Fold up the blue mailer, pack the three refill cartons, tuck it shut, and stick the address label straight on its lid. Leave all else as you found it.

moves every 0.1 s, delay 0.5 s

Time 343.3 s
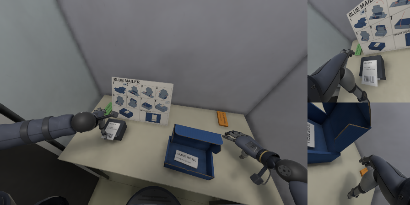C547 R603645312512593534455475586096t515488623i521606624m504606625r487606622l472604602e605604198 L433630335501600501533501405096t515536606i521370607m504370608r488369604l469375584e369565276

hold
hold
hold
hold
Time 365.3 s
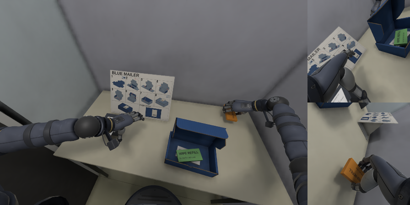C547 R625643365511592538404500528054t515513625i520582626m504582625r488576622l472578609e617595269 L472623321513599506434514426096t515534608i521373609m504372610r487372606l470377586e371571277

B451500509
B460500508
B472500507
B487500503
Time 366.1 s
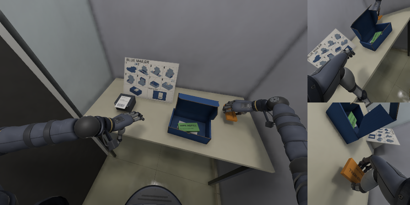C547 R626642366511591539404500528054t515513625i520582626m504582625r488576622l472578609e617595272 L472623322513599507434514426096t515534608i521373609m504372610r487372606l470377586e371571280

hold
hold
hold
hold
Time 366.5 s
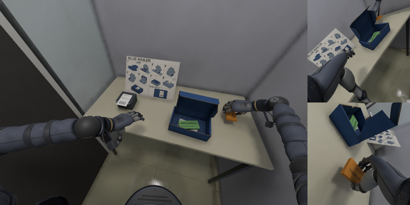C547 R626642365511591539404500528054t515513625i520582626m504582625r488576622l472578609e617595270 L472623322513599507434514426096t515534608i521373609m504372610r487372606l470377586e371571278

hold
hold
R500497500 L500497500
R500491500e500491500 L500491500e500491500
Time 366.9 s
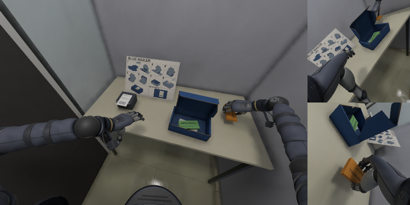C547 R626642366511591539404500528054t515513625i520582626m504582625r488576622l472578609e617595271 L472623322513599507434514426096t515534608i521373609m504372610r487372606l470377586e371571279

R500483500e500482500 L500483500e500482500
R500476499e500478500 L500477499e500478500
R500472499e501477499 L500473499e500477500
R500474500e501477500 L500474500e500477500
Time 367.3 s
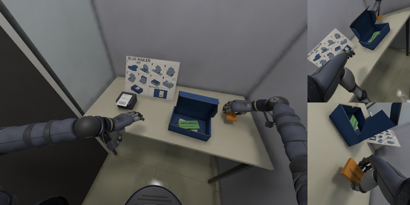C547 R626642366511591539404500528054t515513625i520582626m504582625r488576622l472578609e617595271 L472623322513599507434514426096t515534608i521373609m504372610r487372606l470377586e371571279

R500478500e501478500 L499478501e500478500
R499481500e500480500 L499481501e500480500
R500480500e500480500 L500481500e500480500
R500480500e500480500 L500480499e500480500
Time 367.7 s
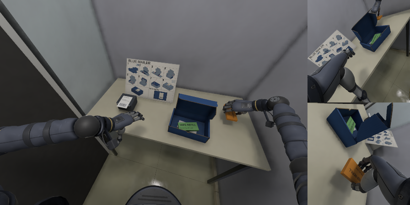C547 R626641365511591539404500528054t515513625i520582626m504582625r488576622l472578609e617595271 L472622322513599507434514426096t515534608i521373609m504372610r487372606l470377586e371571279

R500482500e500481500 L500482499e500481500
R500487499e498483500 L500487500e501484500
Le501491500
hold
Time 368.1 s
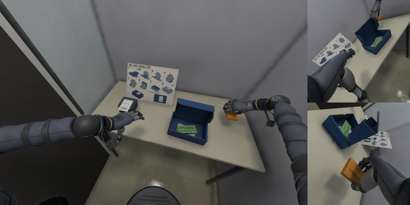C547 R625640365511591539404500528054t515513625i520582626m504582625r488576622l472578609e617594270 L472621322513599507434514426096t515534608i521373609m504372610r487372606l470377586e371571279

hold
hold
hold
R497501495500505500500
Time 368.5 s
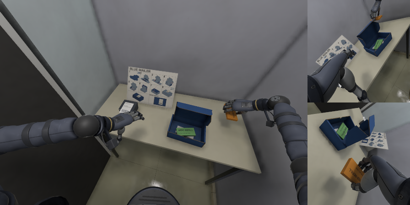C547 R626641366511591539404500528054t515513625i520582626m504582625r488576622l472578609e617595271 L472622322513599507434514426096t515534608i521373609m504372610r487372606l470377586e371571279

R493503489500510500500
R488506480500517500500
R484506474500522500500
R481507471500524500500
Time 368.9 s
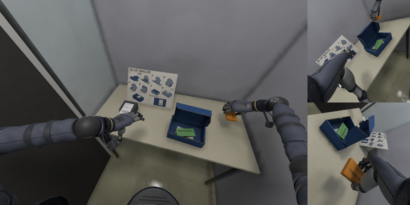C547 R625642365511591539404500528054t515513625i520582626m504582625r488576622l472578609e617595270 L472623322513599507434514426096t515534608i521373609m504372610r487372606l470377586e371571279

R480507471500525500500
R479508472500526500500
R479508473501526500500
R480508473501525501500e486519470
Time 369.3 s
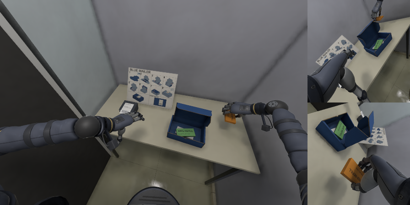C547 R623644361517592536409500542054t515513625i520582626m504582625r488576622l472578609e619598260 L472623322513599507434514426096t515534608i521373609m504372610r487372606l470377586e371571279

R481508472500525501500
R482509472500526500500
R481509473500526499500
R476508476499525500500
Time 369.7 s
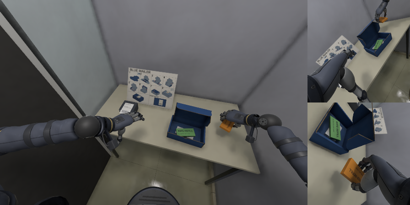C547 R615647348530591527431501573054t515513625i520582626m504582625r488576622l472578609e623599240 L472623322513599507434514426096t515534608i521373609m504372610r487372606l470377586e371571279

R470506481499524500500
R459505489499521499500
R449503497499518499500
R445502502500516500500
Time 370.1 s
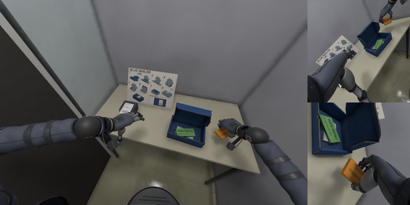C547 R607651335537591516463499593054t515513625i520582626m504582625r488576622l472578609e614610228 L472623322513599507434514426096t515534608i521373609m504372610r487372606l470377586e371571279

R444501507500514500500
R446502515499510500500e455514531
R450502523500505500500t501511499e476506539
R458505528e494499543
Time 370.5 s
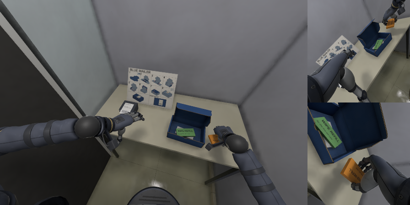C547 R594654326540591501498500600054t515513625i520582626m504582625r488576622l472578609e595624226 L472623322513599507434514426096t515534608i521373609m504372610r487372606l470377586e371571279

R468508531e500494543
R480511532499500500500e501492538
R490514531e504491533
R498519527e507492525
